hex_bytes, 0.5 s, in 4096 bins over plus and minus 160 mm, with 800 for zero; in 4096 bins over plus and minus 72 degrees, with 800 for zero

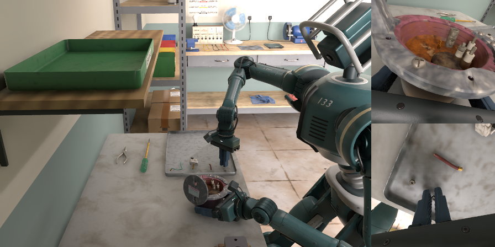R 150 683 1192, 0 100 0, -71 0 71, 7. L 71 679 926, -73 29 61, 64 -2 77, 99. Base. Camera 703, 0 39 92, 100 1 0

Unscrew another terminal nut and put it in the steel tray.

8087FC8158008007F4CC0800800800800800800312800800800
